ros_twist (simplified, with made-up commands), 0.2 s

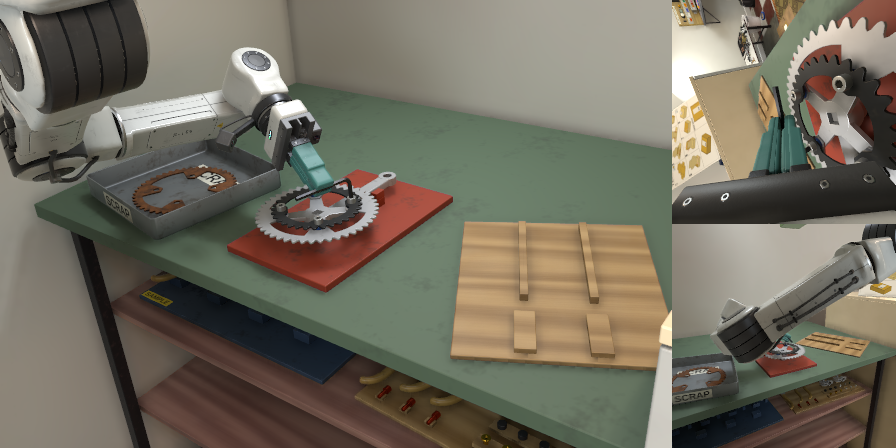R 666 140 103, -8 -86 -50, 3 50 -87, 5. Base. Camera 131 -680 575, 49 72 -48, 80 -60 -9

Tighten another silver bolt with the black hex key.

twist: {linear: {x: 0.001, y: 0.000, z: 0.015}, angular: {x: 0.00, y: 0.00, z: 0.00}}
gripper: {position: 0.000}
cmd_vel: {linear: {x: 0.000, y: 0.000}, angular: {z: 0.00}}
